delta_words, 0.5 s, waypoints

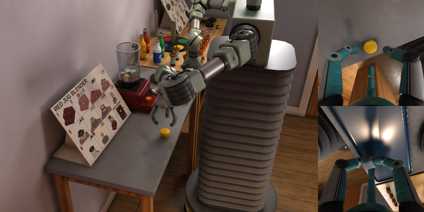R 188 1049 1827, 0 100 -1, -31 1 95, 21, tips 0 -20 146, 14 8 145, -17 11 146. L 28 994 1357, 0 100 0, 23 0 97, 64, tips 0 40 146, 35 -20 147, -34 -20 146. Base. Camera 1084, 0 56 83, 100 0 0

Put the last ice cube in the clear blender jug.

R left 35 up 127 near 11 close 15t500510496i497497498m508488494 L right 0 close 1t500499500i499500499m500500500 B500500500
